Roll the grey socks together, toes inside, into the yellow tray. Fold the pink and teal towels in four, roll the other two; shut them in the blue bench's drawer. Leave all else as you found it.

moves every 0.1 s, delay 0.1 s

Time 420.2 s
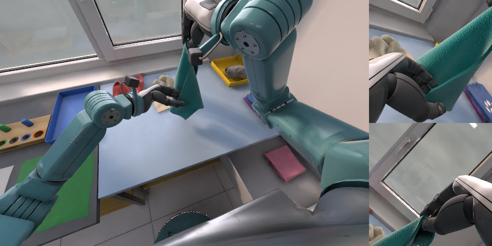C554 R501538344477582553466442574000t514537626i521553626m503550626e563570314 L495576329593536504514476404028t515475625i521432625m504432625e411584252 E480554

L500500500
hold
hold
hold
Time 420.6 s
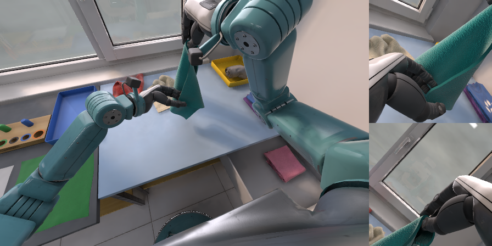C554 R501538344476582553466442574000t514537626i521553626m503550626e563570314 L496577329593536504514476404028t515475625i521432625m504432625e411584252 E480554

hold
hold
hold
hold
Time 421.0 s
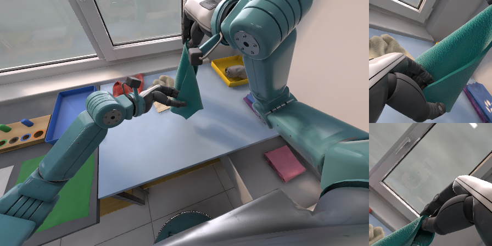C554 R501538344477582553466442574000t514537626i521553626m503550626e563570314 L496577329593536504514476404028t515475625i521432625m504432625e411584252 E480554

hold
hold
hold
hold
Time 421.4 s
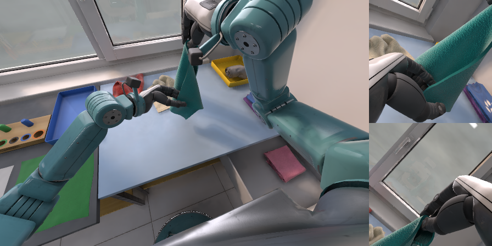C554 R501538344477582553466442574000t514537626i521553626m503550626e563570314 L496577329593536504514476404028t515475625i521432625m504432625e411584252 E480554

hold
hold
hold
hold
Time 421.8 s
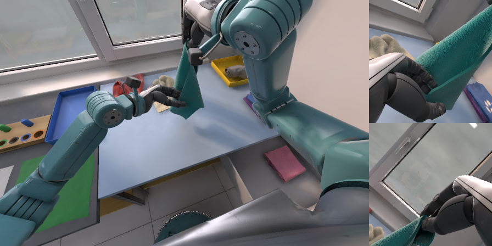C554 R501538344477582553466442574000t514537626i521553626m503550626e563570314 L496577329593536504514476404028t515475625i521432625m504432625e411584252 E480554

hold
hold
hold
hold
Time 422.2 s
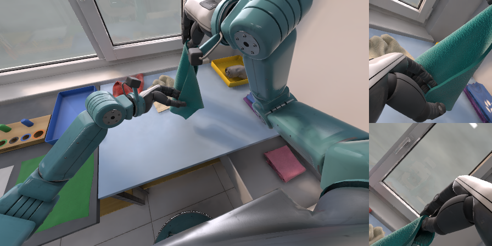C554 R501538344477582553466442574000t514537626i521553626m503550626e563570314 L496577329593536504514476404028t515475625i521432625m504432625e411584252 E480554

hold
hold
hold
hold
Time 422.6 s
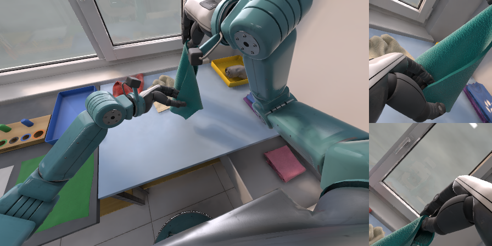C554 R501538344477582553466442574000t514537626i521553626m503550626e563570314 L496577329593536504514476404028t515475625i521432625m504432625e411584252 E480554

Lt500497500i500501500m500501500
Lt500494500i500505500m500505500
Lt500494500
Lt500495500i500505500m500505500
Lt500495500i500505500m500505500
Lt500495500i500505500m500505500
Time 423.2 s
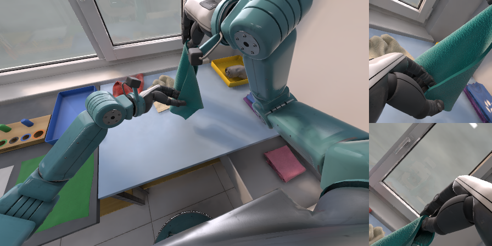C554 R501538344477582553466442574000t514537626i521553626m503550626e563570314 L496577329593536504514476404017t515469625i521437625m504437625e411584252 E480554

Lt500495500i500505500m500505500
Lt500495500i500505500m500505500
Lt500495500i500505500m500505500
Lt500495500i500506500m500506500
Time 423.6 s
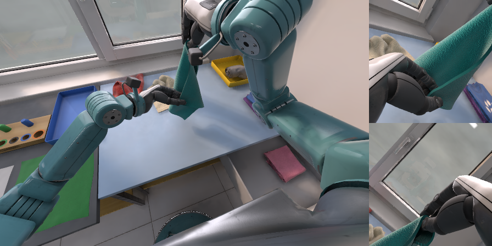C554 R501538344477582553466442574000t514537626i521553626m503550626e563570314 L496577329593536504514476404006t515463625i521443626m504443626e411584252 E480554

Lt500495500i500506500m500506500
Lt500493499i500507499m500506499
Lt500493499
Lt500490497i499508497
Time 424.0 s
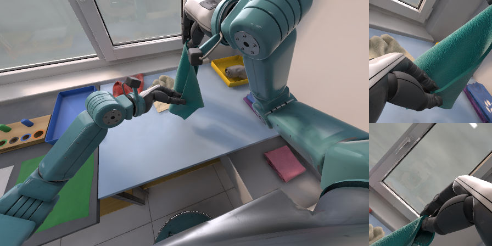C554 R501538344477582553466442574000t514537626i521553626m503550626e563570314 L496577329593536504514476404000t516462626i522446627m504448626e411584252 E480554

Lt500484494i498511496m501505497
Lt501481493i498513495m501506497
hold
hold
hold
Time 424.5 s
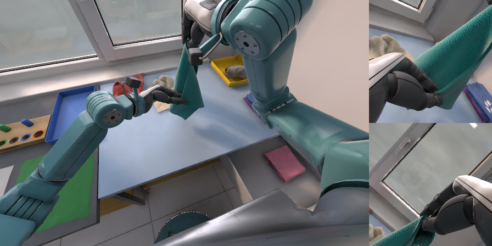C554 R501538344477582553466442574000t514537626i521553626m503550626e563570314 L496577329593536504514476404000t516461626i522447626m504449626e411584252 E480554

hold
hold
hold
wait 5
R501501497497500500500 L492497495501500507500
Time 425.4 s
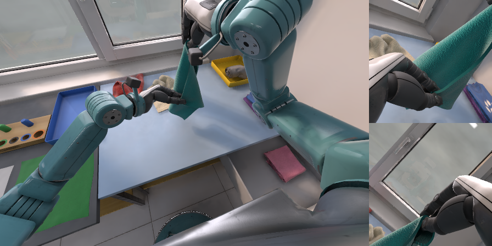C554 R501538344477582553466442574000t514537626i521553626m503550626e563570314 L496577329593536504514476404000t516461626i522447626m504449626e411584252 E480554

R502503494495500499500 L484494489501499513500
R503504492494500498500 L480492487501499515500
R503505492493500498500 L481492487501499515500
R502506493493500499500 L482491488502499516500e483480505
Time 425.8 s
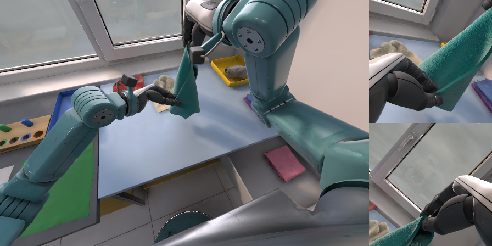C554 R502539342478585548465447578000t514537626i521552626m503550626e562569314 L490575325587549506518479404000t516461626i522447626m504449626e406580253 E480554

R501506492494499499500e503494503 L482491488502499516500
R501506491494499499500e513487506 L482490488501500516500
R501507491493500498500e519482507 L483490488501500515500
R501508491493500498500e517483505 L483490489501499515500
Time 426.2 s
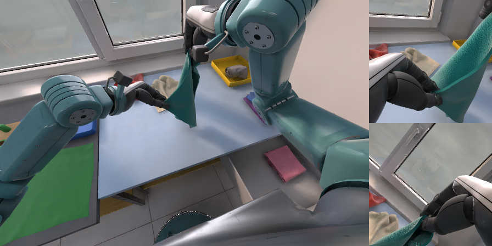C554 R502541339478589541464454581000t514537626i521552626m503550626e564567315 L483572321575565508523486404000t516461626i522447626m504449626e400572255 E480554

R500508491493499499500e514486504 L484489489501499516500
R500509490493499499500e511489503 L485489490501500516500
R500509490493499499500e508490502 L485489490501500516500
R499508489494499498500e507491502 L485489490501499516500
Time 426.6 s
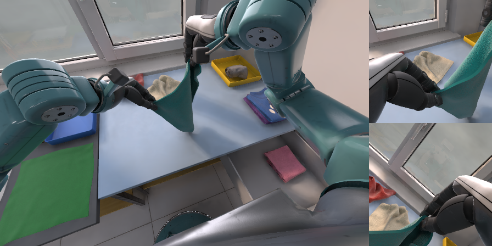C554 R502546334480593530463464586000t514537626i521552626m503550626e570560317 L474568315556582511527494404000t516461626i522447626m504449626e397563257 E480554

R498509489494499498500e505492502 L486488490501499515500
R498510490493500499500e504493501 L487488491501499515500
R498511489493500499500e503495501 L488488491501499516500
R497511488493499499500e501495501 L489487491501499516500e499471508
